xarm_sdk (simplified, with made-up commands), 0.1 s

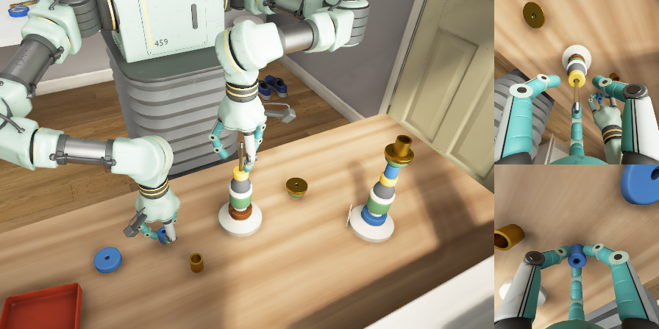R 454 -188 29, 0 0 -100, -99 -16 0, 22, tips 0 -18 147, 17 10 147, -17 10 147. L 475 1 217, 0 1 -100, 99 -14 0, 57, tips 0 36 146, 32 -19 147, -32 -18 147. Camera 991 -264 724, -65 35 -68, 46 89 2
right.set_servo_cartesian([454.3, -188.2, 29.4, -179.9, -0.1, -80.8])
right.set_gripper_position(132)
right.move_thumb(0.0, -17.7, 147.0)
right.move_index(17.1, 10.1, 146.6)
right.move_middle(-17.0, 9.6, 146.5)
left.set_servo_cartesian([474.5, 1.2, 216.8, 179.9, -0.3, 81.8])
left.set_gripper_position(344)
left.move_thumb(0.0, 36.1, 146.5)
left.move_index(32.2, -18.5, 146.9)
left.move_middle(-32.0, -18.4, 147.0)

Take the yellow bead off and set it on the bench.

right.set_servo_cartesian([454.8, -188.1, 25.1, -179.9, 0.0, -80.8])
right.set_gripper_position(42)
right.move_thumb(0.0, -7.5, 142.8)
right.move_index(7.1, 3.2, 141.8)
right.move_middle(-7.6, 2.6, 141.9)
left.set_servo_cartesian([474.0, 1.5, 176.2, 179.8, -0.3, 81.8])
left.set_gripper_position(211)
left.move_thumb(0.0, 24.1, 146.5)
left.move_index(21.2, -12.5, 146.9)
left.move_middle(-21.0, -12.4, 147.0)
